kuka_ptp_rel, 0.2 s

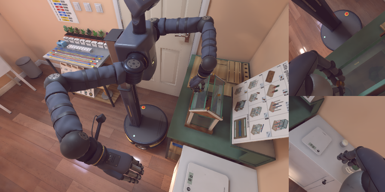R joints 76 144 -74 105 127 -65 -42, 161 -621 358, 0 0 -100, 100 0 0, 96, tips 15 -12 123, 21 106 124, 4 106 125, -13 107 122, -28 104 102. L joints 98 1 -99 90 105 -83 -100, 439 -81 234, 50 -5 -86, 85 -12 51, 5, tips 15 -36 124, 24 -55 125, 6 -56 125, -10 -43 56, -22 -42 51. Torso joints 776. Base. Camera 299 -697 913, -22 57 -79, 96 27 -8

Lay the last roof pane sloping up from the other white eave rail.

L: PTP_REL {A1 -0.06, A2 0.01, A3 -0.05, A4 0.00, A5 -0.05, A6 0.04, A7 -0.01}
L: GRIP(0.0)
L: SET_thumb({thumb_x -0.1, thumb_y 3.3, thumb_z 0.6})
